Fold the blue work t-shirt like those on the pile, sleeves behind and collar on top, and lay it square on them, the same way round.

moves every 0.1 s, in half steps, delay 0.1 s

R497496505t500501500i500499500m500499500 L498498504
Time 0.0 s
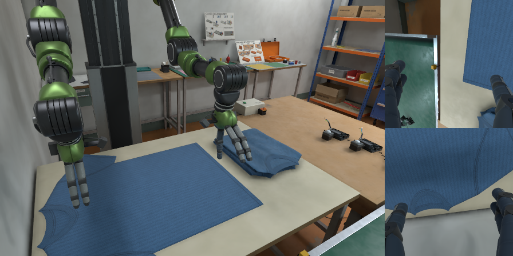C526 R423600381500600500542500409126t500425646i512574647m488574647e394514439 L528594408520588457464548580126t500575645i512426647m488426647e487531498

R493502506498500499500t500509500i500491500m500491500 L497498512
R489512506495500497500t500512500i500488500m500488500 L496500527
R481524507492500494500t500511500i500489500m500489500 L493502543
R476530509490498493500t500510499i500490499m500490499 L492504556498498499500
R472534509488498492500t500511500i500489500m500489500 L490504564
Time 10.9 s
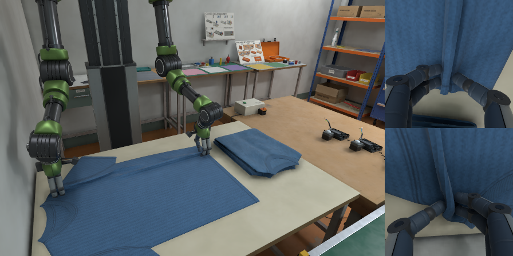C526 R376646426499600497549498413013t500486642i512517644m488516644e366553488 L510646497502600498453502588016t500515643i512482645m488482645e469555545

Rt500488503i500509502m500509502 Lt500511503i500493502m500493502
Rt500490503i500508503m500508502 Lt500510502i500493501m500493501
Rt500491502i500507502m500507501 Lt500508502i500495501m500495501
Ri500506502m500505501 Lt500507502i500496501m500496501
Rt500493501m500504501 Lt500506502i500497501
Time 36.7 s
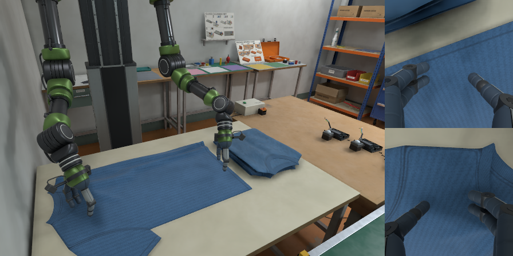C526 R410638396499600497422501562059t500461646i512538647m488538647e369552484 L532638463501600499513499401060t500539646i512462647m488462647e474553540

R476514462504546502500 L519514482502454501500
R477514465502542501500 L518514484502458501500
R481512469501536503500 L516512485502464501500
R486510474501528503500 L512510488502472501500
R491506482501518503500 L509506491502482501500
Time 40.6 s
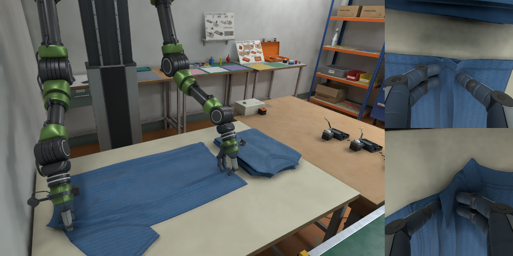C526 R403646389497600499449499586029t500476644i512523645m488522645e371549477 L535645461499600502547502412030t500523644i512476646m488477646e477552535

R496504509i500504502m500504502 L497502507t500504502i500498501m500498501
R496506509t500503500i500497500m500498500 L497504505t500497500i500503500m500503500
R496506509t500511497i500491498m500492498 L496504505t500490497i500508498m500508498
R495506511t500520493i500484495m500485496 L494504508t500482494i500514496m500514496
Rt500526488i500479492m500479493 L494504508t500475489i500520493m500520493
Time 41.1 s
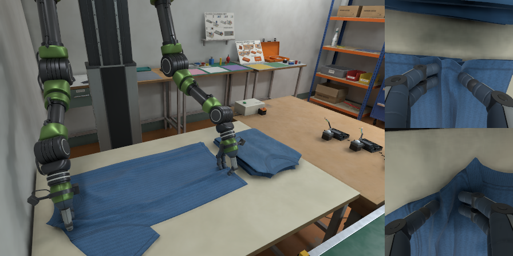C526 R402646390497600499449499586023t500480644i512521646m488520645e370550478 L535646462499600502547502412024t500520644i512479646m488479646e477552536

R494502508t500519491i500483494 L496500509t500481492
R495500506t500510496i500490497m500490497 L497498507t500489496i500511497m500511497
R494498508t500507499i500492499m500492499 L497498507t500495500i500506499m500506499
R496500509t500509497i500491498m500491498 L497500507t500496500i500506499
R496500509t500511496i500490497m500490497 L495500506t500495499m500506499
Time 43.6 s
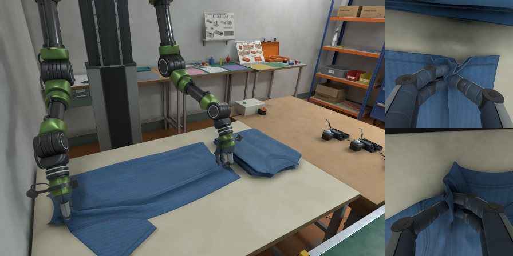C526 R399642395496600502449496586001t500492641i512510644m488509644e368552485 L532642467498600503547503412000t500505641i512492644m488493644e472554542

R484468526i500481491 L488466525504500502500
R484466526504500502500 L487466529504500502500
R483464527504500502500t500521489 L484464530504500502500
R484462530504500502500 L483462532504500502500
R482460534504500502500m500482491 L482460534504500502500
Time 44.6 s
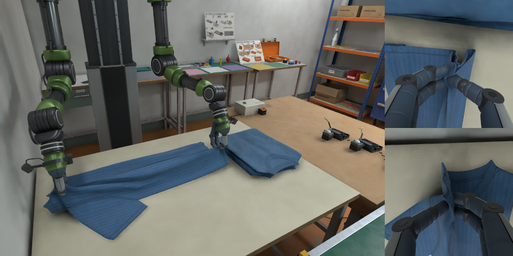C526 R393627407493600507449490586001t500492641i512510645m488509645e363555500 L527627479496600508547509412000t500505641i512492644m488493644e463556553

R478454538505500503500 L480454537505500504500
R479454536505500503500 L480454539505500503500
R478454538505500504500 L481454540505500503500
R479454536505500504500 L480454539505500503500
R478454538 L480452539505500503500
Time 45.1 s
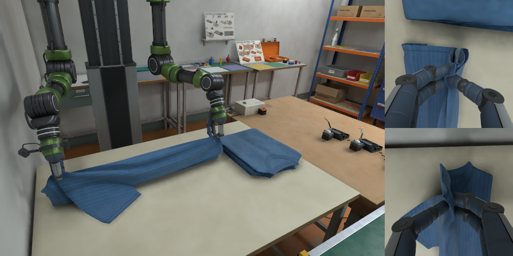C526 R388617415491599510449486585001t500492641i512510645m488509645e360556508 L522617488494599512546513412000t500505641i512492644m488493644e457556559

R479452536505500503500 L480452539505500503500
R478454538505500503500 L480454537505500503500
R479454536505500503500 L480454537505500503500
R480454537505500503500 L479456536505500504500
R481456535505500503500 L479456536
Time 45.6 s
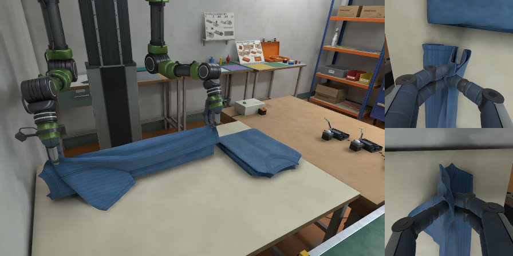C526 R384608423489598514450482585001t500492641i512510645m488509645e359556514 L518608495492598515546517413000t500505641i512492644m488493644e453555563

R481456535505500503500 L481456535505500503500
R480458535 L481458535505500503500
R480458533505500504500 L482458534505500503500
R481460531 L482460534
R483462532505500503500 L483462532504500502500
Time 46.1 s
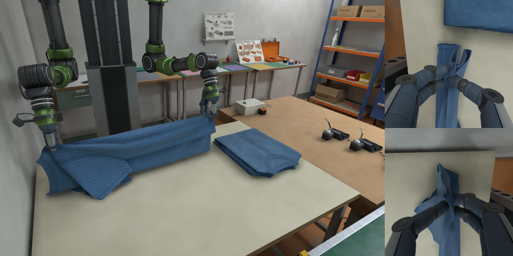C526 R380599430487598517450479584001t500492641i512510645m488509645e358555518 L514599503490598518546521414000t500505641i512492644m488493644e449554566

R484464530 L484464530504500502500
R485464528504500502500 L485466528505500503500
R486466526504500502500 L485468528
R486470526503500504500 L486468525504500502500
R486472525503500504500 L487470523504500502500
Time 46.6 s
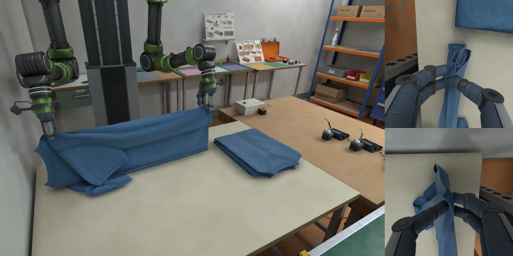C526 R377591435486597519450476583001t500492641i512510645m488509645e357555521 L511592508489597521546524414000t500505641i512492644m488493644e447554568

R487474523 L487474523
R488476521504500502500 L488476521
R490478517 L491480520502500501500
R492484512 L494484513
hold
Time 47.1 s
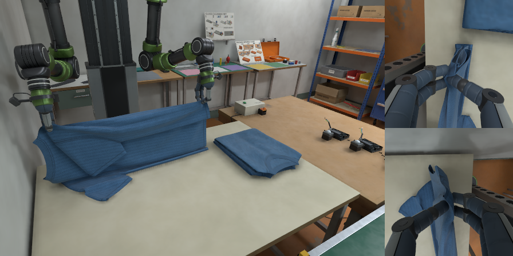C526 R375587439484597521451474583001t500492641i512510645m488509645e357555523 L509587512489597522545525414000t500505641i512492644m488493644e445554569

L498496504
hold
hold
hold
hold
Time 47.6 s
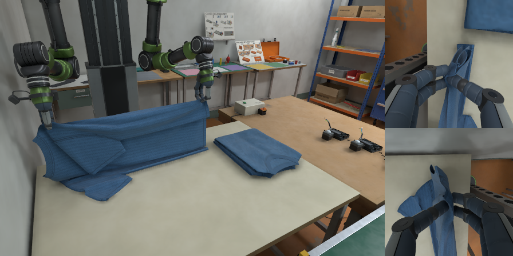C526 R374586440484596521451474583001t500492641i512510645m488509645e357555523 L509586513488597523545526415000t500505641i512492644m488493644e445554569

hold
hold
hold
hold
hold
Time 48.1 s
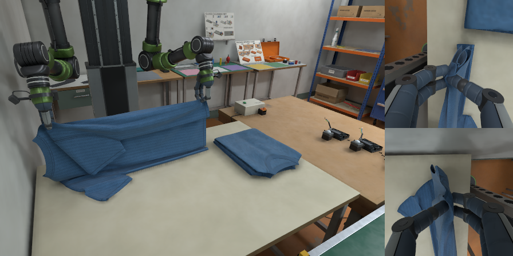C526 R374586440484596521451474583001t500492641i512510645m488509645e357555523 L509586513488597523545526415000t500505641i512492644m488493644e445554569

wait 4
R500508500 L501508498502500501500
R503518495 L503516495
R504526491502500501500 L507526490
R506530487 L508532488
R509534485 L509536485502500501500
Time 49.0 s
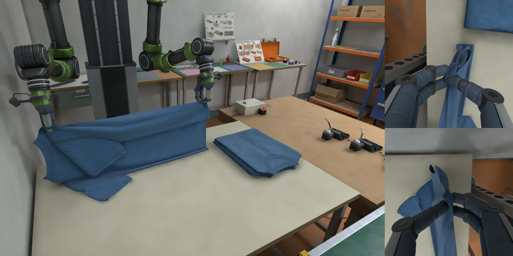C526 R375588439484596522451473583001t500492641i512510645m488509645e357555522 L509588512488596524545527415000t500505641i512492644m488493644e446554568

R511536481 L511536481
R514538475502500501500 L514536475
R515538472 L515536472502500501500
R517538468 L517538468
R520538467502500501500 L518538466
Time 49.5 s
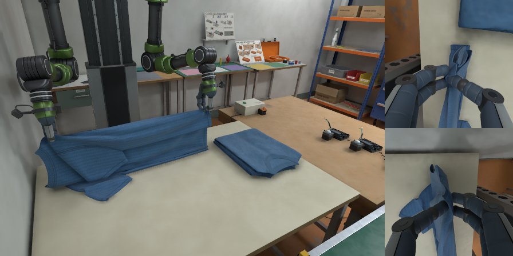C526 R377596435483596523451472582001t500492641i512510645m488509645e358555518 L512596507487596525545528415000t500505641i512492644m488493644e449554566

R520540465 L520540465502500501500t500481489
R520540465 L520540465
R519540465502500501500 L520540465
R518540466 L519540465502500501500
R518538466501500503500 L518538466
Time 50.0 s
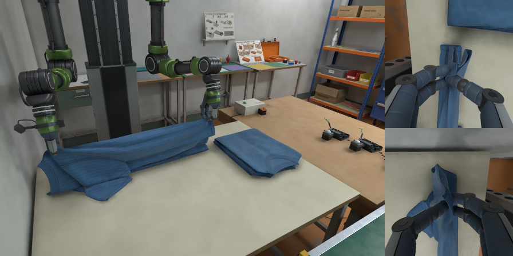C526 R382605427483595525451470582001t500492641i512510645m488509645e360556511 L516605500486595526545530416000t500505641i512492644m488493644e455555561

R517538468 L518538466
R517536468 L518536471
R515534472500500500500 L515534472502500501500
R514530474 L514530474
R513526477502500501500 L514526475
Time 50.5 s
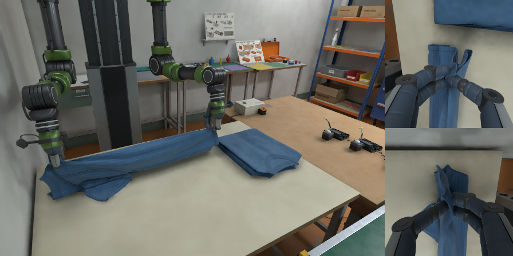C526 R385613420481595526452469582001t500492641i512510645m488509645e362555503 L520613493486595528545531416000t500505641i512492644m488493644e461556555

R512524479 L512524479
R510520483 L510520483
hold
R502506496
L500500500
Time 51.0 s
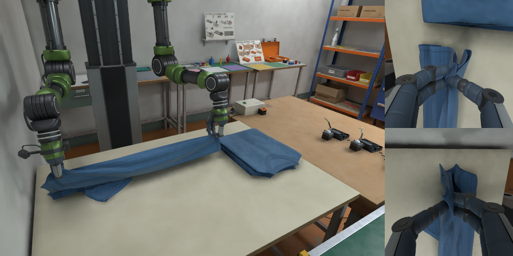C526 R388618415481594527452467581001t500492641i512510645m488509645e364555498 L522618488485595528544532416000t500505641i512492644m488493644e464556551

hold
hold
hold
hold
hold
R503502495 L502502496
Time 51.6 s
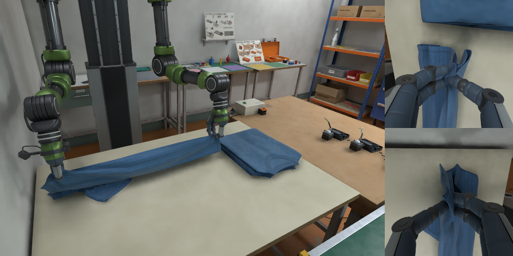C526 R388618415481595526452468581001t500492641i512510645m488509645e364555498 L522618488486595528544532416000t500505641i512492644m488493644e464556551

R505506489 L506506492
R509510485 L509512485502500501500
R511512481 L511514481
R513516477502500501500 L513516477
R514518475 L514516475
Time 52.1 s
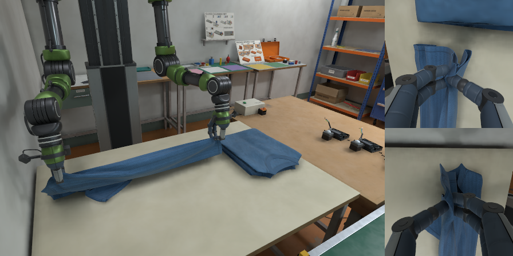C526 R390620412481594527452467581001t500492641i512510645m488509645e365554494 L524620485485594529544533416000t500505641i512492644m488493644e467555548

R514518474 L514518474
R515520472 L515518472502500501500
R516520470500500500500 L516520470
R517522468502500501500 L517522468
R518522466 L518524466
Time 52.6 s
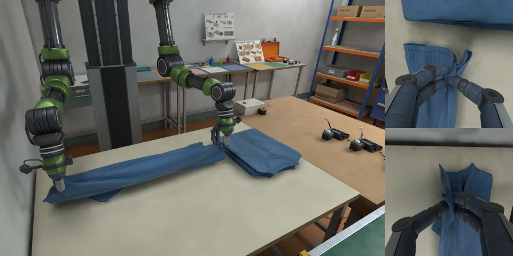C526 R393624406480594528452466581001t500492641i512510645m488509645e367553487 L527624479484594530544534417000t500505641i512492644m488493644e471554543

R518524466 L518524466500500500500
R519528469 L518526466
R518530471500500500500 L516530470502500501500
R514532474502500501500 L514532474
R514532474 L514532474
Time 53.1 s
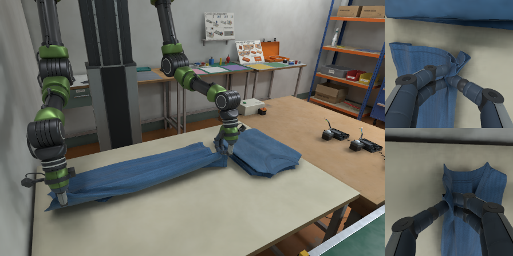C526 R397630399480594529452465580001t500492641i512510645m488509645e371549478 L531630472484594531544535417000t500505641i512492644m488493644e477552535

R514532475 L514532474
R514532475 L512532475502500501500
R513530477500500500500 L511530476
R512528479 L512528479
R508524482502500501500 L510526483
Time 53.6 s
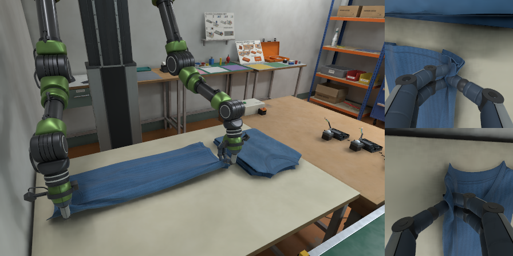C526 R400637394479593530452464580001t500492641i512510645m488509645e375544467 L533637466483593532543536418000t500505641i512492644m488493644e484548527

R507522485 L509522486
R506520487 L506520487500498500500
R507518490 L505518489
R507516490 L504516491502500501500
R503512493e533424420 L503512493
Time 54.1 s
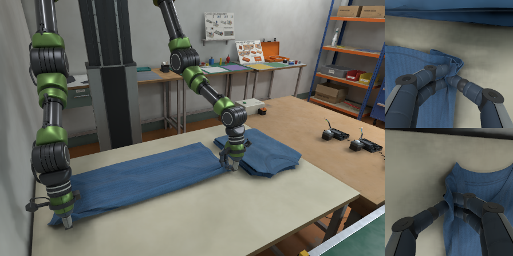C526 R401643391479593531452463580001t500492641i512510645m488509645e379537456 L535642463483593533544537418000t500505641i512492644m488493644e489544520

R501506498e527434433
Re517456459
hold
hold
hold
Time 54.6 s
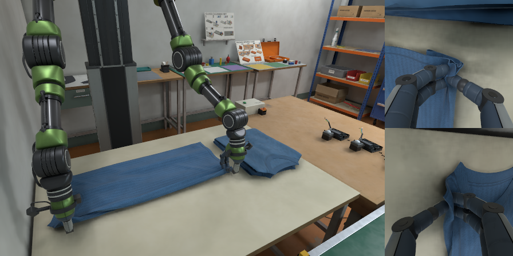C526 R402644389479593531452463580001t500492641i512510645m488509645e383526445 L536644462483593533543538418000t500505641i512492644m488493644e491541517

hold
hold
hold
hold
R498494504i500481491e496518514 L499498502498500499500m500517492
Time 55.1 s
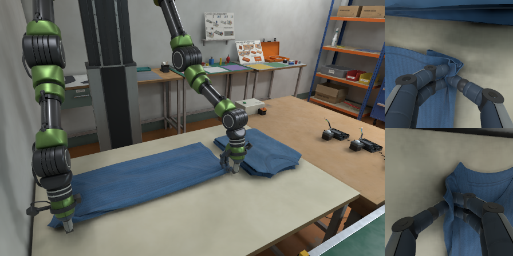C526 R402644389479593531452463580001t500492641i512510645m488509645e383526445 L536644462483593533543538418000t500505641i512492644m488493644e491541517

R499494502t500514493i500487494m500488494e489530528 L500496500t500488494i500512495m500511495
R499492502498500499500t500499500i500499499m500500499e488538534 L500496500496500498500t500502501i500499500m500499500
R499492502496500498500t500489504i500507502m500509502e488532530 L501494498t500512504i500492502m500491502
R499492502t500484505i500512502m500513502e492520523 L501494498496500498500t500518505i500486502m500486503
R500492500496500498500i500510502m500510502e495512515 L501494498496500498500t500515504i500490502m500489502
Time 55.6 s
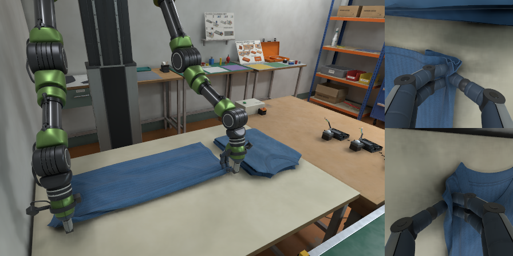C526 R402644389479593530452464580014t500484644i512515646m488516646e381533452 L536643461484593532544536417011t500514644i512486646m488486646e490543518

R500492500496500498500t500490502i500510501m500509501e495508511 L500496500496500498500t500513502i500490501m500490501
R500492500496500498500t500497500i500504500m500504500 L501494498496500498500t500504500i500496500m500496500
R499494502496500498500t500496499i500505500m500505500 L501494498496500498500t500504500i500494500m500494500
R500494500496500498500 L501494498496500498500
R500494500496500498500t500495500i500505500m500505500 L500494500496500498500t500504500i500495500m500495500
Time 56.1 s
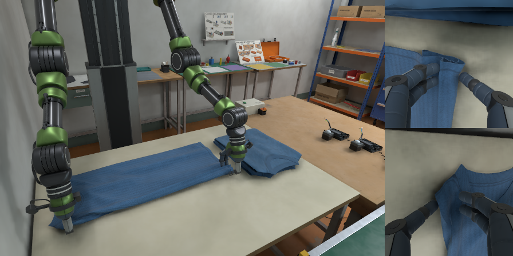C526 R403643388480594527452467581034t500474645i512525647m488525647e380535455 L537642461485594529544533417033t500526646i512476647m488475647e489543519

R501494498496500498500t500497500 L500494500496500498500
R500494500497500496500t500495500i500505500m500505500 L500494500496500498500t500505500i500495500m500495500
R501492498497500496500 L501494498496500498500
R500494500496500498500t500495500i500505500m500505500 L501494498496500498500t500505500i500495500m500495500
R500494500496500498500 L501494498496500498500
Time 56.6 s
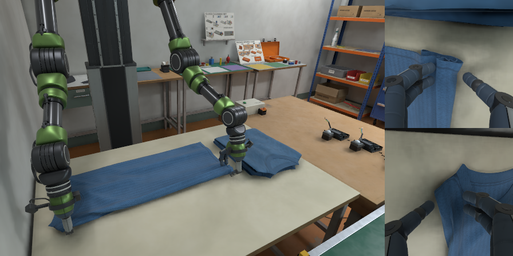C526 R403642387482595525451469582046t500468645i512531647m488531647e379537457 L537642460486595527544531416045t500532646i512470647m488470647e488544521

R500494500496500498500t500496500i500505500m500505500 L501494498t500505500i500495500m500495500
R500494500t500497500 L501494498496500498500
R501494498496500498500t500495500i500505500m500505500 L501494498t500505500i500494500m500495500
R501492498 L501494498496500498500i500496500m500496500
R500486500 L500488500
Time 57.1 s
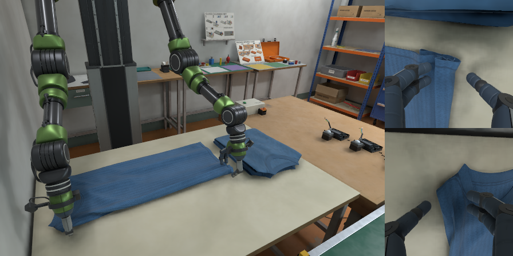C526 R403641387483596523451471582056t500463645i512536647m488536647e379538458 L537641459486596525545528415056t500537646i512464647m488464647e488545521

R500480500498500499500t500499500 L500482500
R500474500 L500474500
R500468500 L501468498
R501460498 L499462497
R501458498 L500456496
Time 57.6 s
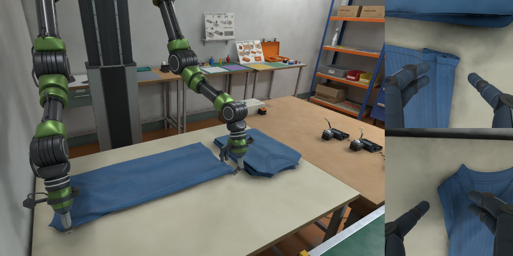C526 R404636386483596522451472583059t500461645i512538647m488538647e377541463 L538636459487596524545527415059t500539646i512462647m488462647e486546523

R502454496 L501454498
R502454496 L501454498
R501466498 L501468498
R499482502
L500492500
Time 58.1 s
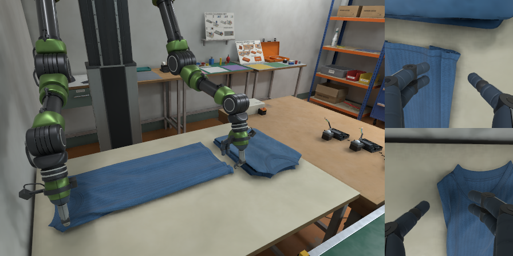C526 R404628385483596522451472583059t500461645i512538647m488538647e376543465 L538629458487596524545528415059t500539646i512462647m488462647e485547525

hold
hold
hold
R505496513501494498500t500492500i500508500m500508500 L489496499498506499500t500508500i500492500m500492500
R510492527499488497500 L478494494498512499500
R513492539500484496500m500507500 L469492490497518501500t500507500i500493500m500493500
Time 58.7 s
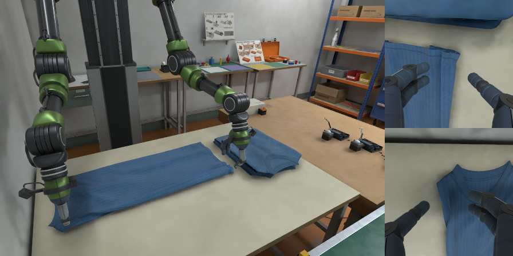C526 R405628386483596522450472582066t500458646i512541647m488541647e376544467 L538628457487596524544527414066t500542646i512459647m488459647e484547525

R514492546500480496500 L466492488496520500500
R518492550500478496500 L459492488495522502500
R519494553500476496500 L456494486495524502500i500499500
R521494558498474495500 L455494483495528502500
R522496561498472495500 L453496483495530502500
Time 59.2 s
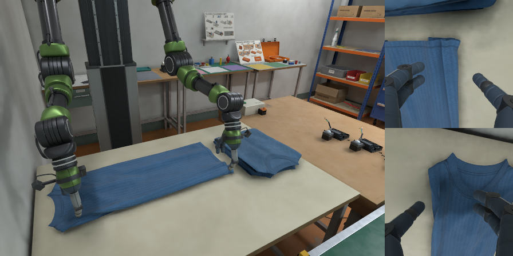C526 R408627394483597520439474575075t500453645i512545647m488545647e374548475 L531627455490597523532525408075t500547646i512455647m488455647e481549527

R524496566499468493500 L449498481495532502500
R525498569499468493500 L448498480495532502500
R528500573501466494500 L444498478493534501500
R529502575501466494500 L442500477493536501500
R530502578499464493500 L438502478493536501500
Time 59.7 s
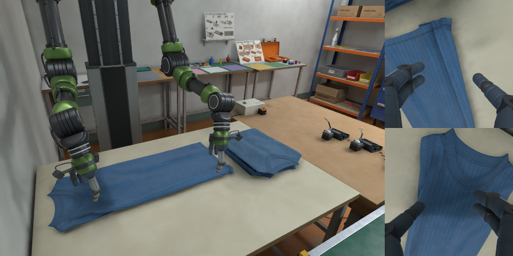C526 R413627408483598515423478559075t500453645i512545647m488545647e371552486 L521627451494598521510522403075t500547646i512454647m488455647e478550528

R529502580499462493500 L438504476492538503500
R530504582499462493500 L437504475492538503500
R530506582500462491500 L437506475492540503500
R532508583500462491500 L434506476492540503500
R531508585500460491500 L434508476492540503500
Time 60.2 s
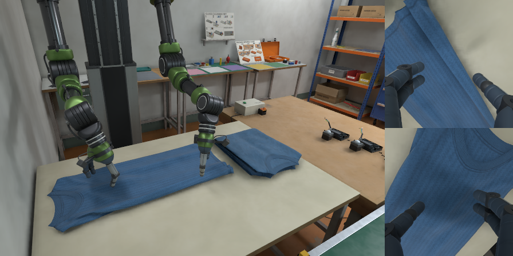C526 R420628424485598509409482537075t500453645i512545647m488545647e367555498 L508628445498598517483517403075t500547646i512454647m488455647e474551528

R531508585499460493500 L434508476492540503500
R530510582499460493500 L437510475494540504500
R530510582499462493500 L437512475494538504500
R530512582502462492500 L437512475492538503500
R531512581502464492500 L438512476492538503500
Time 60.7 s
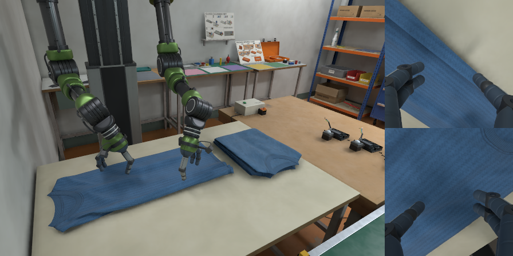C526 R427630441488599504401487509075t500453645i512545647m488545647e363556506 L495630440501599513455512411075t500547646i512454647m488455647e472550526

R530514578500464491500 L440512477493538501500
R529514575499464493500 L442514477493536501500
R526516572499466493500 L443516480493534501500
R525516569501468494500 L447516482495532502500
R524516566501470494500 L449514481494532504500
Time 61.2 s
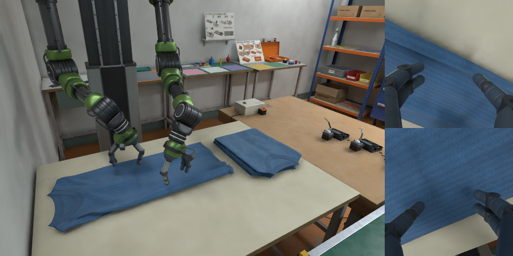C526 R434633456492600501402492483075t500453645i512545647m488545647e359556510 L483633435502600507433507426075t500547646i512454647m488455647e470549523

R521516563501470494500 L453516483495530502500
R521516558499472493500 L455516483495528502500
R519516553501474494500 L458516485495526502500
R518516550500478496500 L462516487495524502500
R516516545500480496500 L466516488495522502500
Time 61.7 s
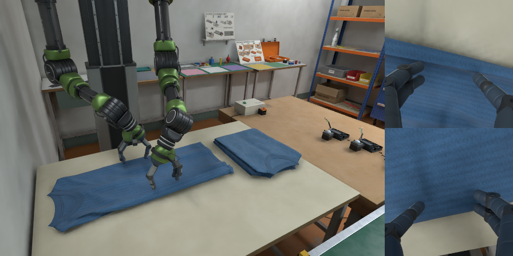C526 R439636469496600499407496463075t500453645i512545647m488545647e357556512 L473637431502600503419504442075t500547646i512454647m488455647e469547517

R515514540500482496500 L470514488496518503500
R509510528 L479508493497512501500
hold
R501502507500498500500
hold
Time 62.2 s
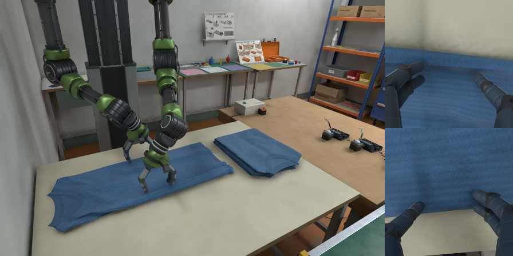C526 R442639476498600499412498453075t500453645i512545647m488545647e357556511 L467639428502600501412502452075t500547646i512454647m488455647e468545513

hold
hold
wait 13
R499504502 L499504502
R499508502 L499508502
R499512502 L499512502
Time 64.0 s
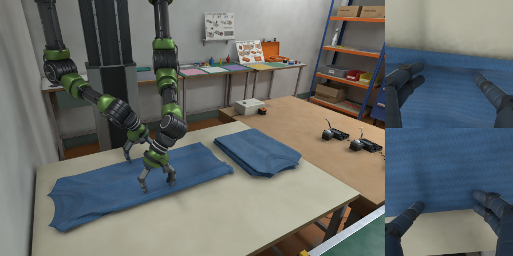C526 R442639476498600499412498453075t500453645i512545647m488545647e357556511 L467640428502600501412502452075t500547646i512454647m488455647e468545513

R499512502 L499514502
R499512502 L499514502
R499512502 L499512502
R499512502 L499510502
R499510502 L499510502
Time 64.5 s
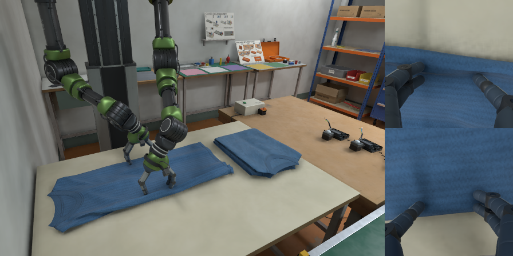C526 R442642476498600499412498453075t500453645i512545647m488545647e358556511 L467643428502600501412502452075t500547646i512454647m488455647e468544511

R499510502 L499508502
R499510502 L499508502
R499508502 L499506502
R499506502 L499506502
hold
